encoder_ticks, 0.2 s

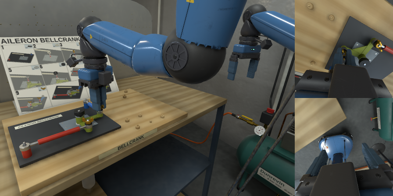R joints -3 -1 114 0 -113 4, 417 -195 132, 0 0 -100, 0 -100 0, 94. L joints 24 4 97 0 -102 -167, 429 373 74, 0 0 -100, -60 80 0, 13. Torso joints 815. Camera -108 415 308, 87 -33 -37, -35 -94 2
2009,2037,3343,2048,765,2088,94,2322,2099,3152,2046,891,147,13,815

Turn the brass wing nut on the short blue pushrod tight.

2009,2036,3343,2048,765,2088,94,2322,2099,3152,2047,891,148,37,815
